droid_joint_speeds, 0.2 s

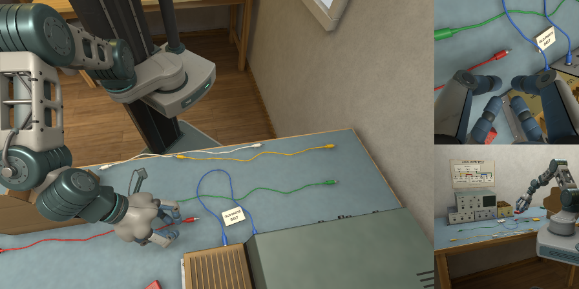R joints 102 -52 39 93 -39 36 -9, 445 -384 93, 44 27 -86, 88 -29 37, 25, tips 0 -22 158, 22 0 157, 0 22 157, -22 0 157. Torso joints 577. Base. Camera 606 -381 664, -33 41 -85, 79 61 -1

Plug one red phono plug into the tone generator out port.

[-0.21, 0.27, 0.29, -0.39, -0.42, 0.29, -0.23, 0.84, 0.000, 0.000, 0.000, 0.000, 0.000, 0.000, 0.000, 0.000, 0.000, 0.000, 0.000, 0.000, 0.000, 0.000, 0.000, 0.00]
